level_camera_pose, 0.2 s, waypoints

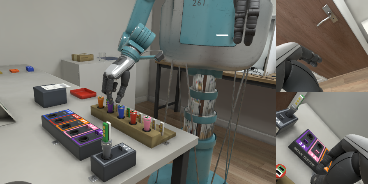R -64 207 616, -8 100 0, -71 -6 -70, 3, tips 15 34 124, 16 60 125, 7 44 71. L 208 3 437, 0 100 0, 39 0 92, 96, tips 15 12 123, 21 -106 124, 4 -106 125. Base. Camera 313, 1 28 96, 100 -4 0
R484552404492600500429494430003t500500500i500500500m500500500 L552501359500600500539500592096t500500500i500500500m500500500 B500500500

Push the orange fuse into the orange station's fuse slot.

R494552414489599501429493430003t500501499i499500501m500500501
